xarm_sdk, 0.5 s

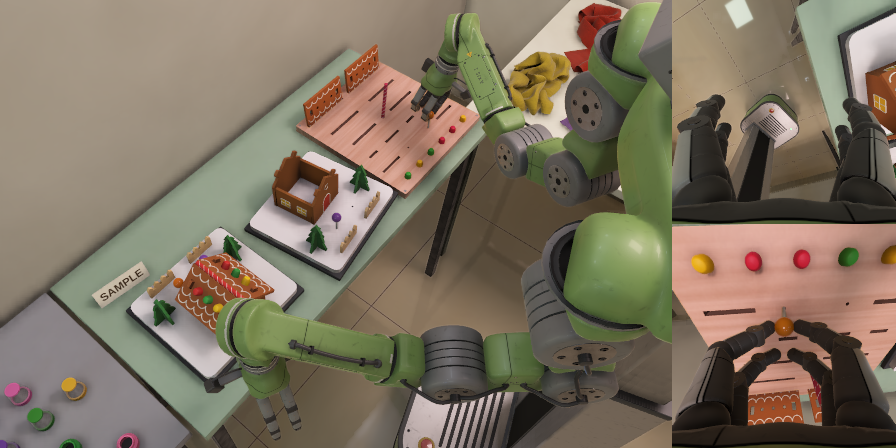R 430 -498 50, 20 2 -98, 30 95 8, 18, tips 18 -16 147, 18 18 147, -18 11 145, -18 -12 145. L 460 336 136, 0 0 -100, 74 -67 0, 126, tips 18 74 147, 18 -74 147, -18 -74 147, -18 74 147. Base. Camera 236 586 1100, 21 -52 -83, -92 -38 0
right.set_servo_cartesian([429.9, -498.0, 50.5, 175.1, 10.5, 161.7])
right.set_gripper_position(124)
right.move_thumb(18.1, -16.4, 146.8)
right.move_index(18.4, 18.1, 146.8)
right.move_middle(-18.4, 11.2, 144.7)
right.move_ring(-18.4, -11.8, 145.1)
left.set_servo_cartesian([459.9, 336.4, 135.7, 179.9, 0.1, 47.7])
left.set_gripper_position(850)
left.move_thumb(18.4, 74.0, 146.6)
left.move_index(18.4, -74.1, 146.5)
left.move_middle(-18.4, -74.1, 146.5)
left.move_ring(-18.4, 74.1, 146.5)
base.move(0.0, 0.0, 0.0)

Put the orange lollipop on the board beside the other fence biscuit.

right.set_servo_cartesian([431.9, -500.2, 76.2, 175.1, 10.4, 161.7])
right.set_gripper_position(24)
right.move_thumb(18.1, -12.6, 145.5)
right.move_index(18.4, 11.7, 145.1)
right.move_middle(-18.4, 11.1, 144.9)
right.move_ring(-18.4, -11.5, 145.0)
left.set_servo_cartesian([459.8, 336.4, 135.7, 179.9, 0.2, 47.7])
